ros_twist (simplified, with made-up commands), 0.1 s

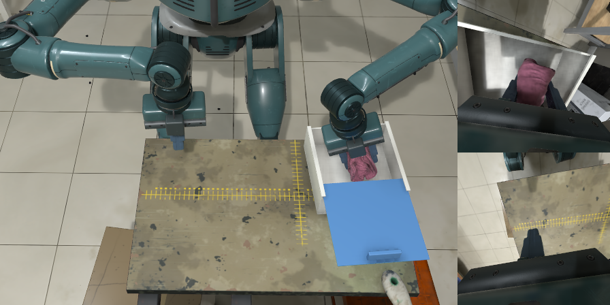R 418 -69 130, 1 -1 -100, -7 100 -1, 0. L 394 307 37, -2 34 -94, -7 94 34, 46. Base. Camera 1075 28 994, -59 0 -81, 0 100 0

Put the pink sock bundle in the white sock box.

right_twist: {linear: {x: 0.000, y: 0.000, z: 0.000}, angular: {x: 0.00, y: 0.00, z: 0.00}}
right_gripper: {position: 0.000}
left_twist: {linear: {x: 0.002, y: -0.013, z: 0.072}, angular: {x: 0.00, y: 0.00, z: 0.00}}
left_gripper: {position: 0.062}
cmd_vel: {linear: {x: 0.000, y: 0.000}, angular: {z: 0.00}}
